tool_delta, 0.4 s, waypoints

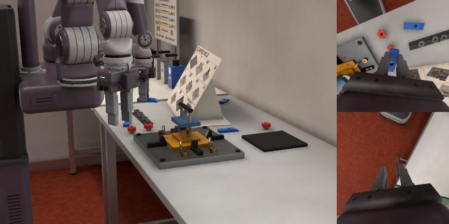R -121 341 1239, 0 100 -1, 67 0 74, 34. L -99 461 1969, 0 100 1, 19 -1 98, 24. Base. Camera 592, 0 26 97, 100 1 0

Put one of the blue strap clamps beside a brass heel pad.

R500500500500500500500 L426411482501498586476 B500500500
